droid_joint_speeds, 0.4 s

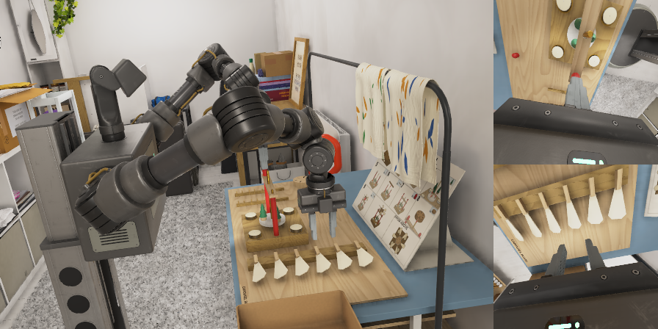R joints 122 19 -127 93 -63 29 -110, 568 -203 880, 0 0 -100, 100 0 0, 36. L joints 130 20 -112 111 -70 33 90, 468 144 961, 0 -1 -100, -100 -1 0, 0. Torso joints 570. Base. Camera 349 -1137 1407, 5 95 -32, 99 -8 -11

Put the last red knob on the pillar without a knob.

[-0.01, 0.00, 0.00, 0.00, 0.00, 0.00, 0.00, 0.67, 0.04, -0.01, -0.04, -0.01, 0.03, 0.03, -0.01, 1.00, 0.003, 0.000, 0.000, 0.000]
